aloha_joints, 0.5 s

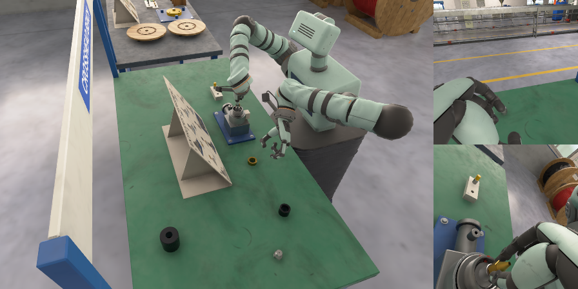R joints 140 27 -105 83 -93 138 -39, 424 -15 157, 0 0 -100, -54 -84 0, 3, tips 13 28 104, 16 50 106, 6 37 53. L joints 158 89 -123 133 -154 132 -57, 474 343 239, 66 9 -74, 13 -99 0, 20, tips 14 -17 90, 14 -62 91, 5 -37 62. Torso joints 154. Base. Camera 799 834 849, -22 -67 -71, -95 30 1
[2.764, 1.559, -2.148, 2.325, -2.681, 2.304, -0.992, 0.24, 0.014, -0.017, 0.090, 0.014, -0.062, 0.091, 0.005, -0.037, 0.062, 2.446, 0.466, -1.826, 1.446, -1.616, 2.416, -0.683, 0.03, 0.013, 0.028, 0.104, 0.016, 0.050, 0.106, 0.006, 0.037, 0.053, 0.154, 0.000, 0.000, 0.000]

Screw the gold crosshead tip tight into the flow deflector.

[2.765, 1.560, -2.149, 2.326, -2.682, 2.304, -0.993, 0.25, 0.014, -0.017, 0.090, 0.014, -0.062, 0.091, 0.005, -0.037, 0.063, 2.141, 0.713, -1.532, 1.473, -1.208, 2.018, 0.673, 0.00, 0.016, 0.045, 0.098, 0.017, 0.031, 0.097, 0.006, 0.037, 0.053, 0.154, 0.000, 0.000, 0.000]
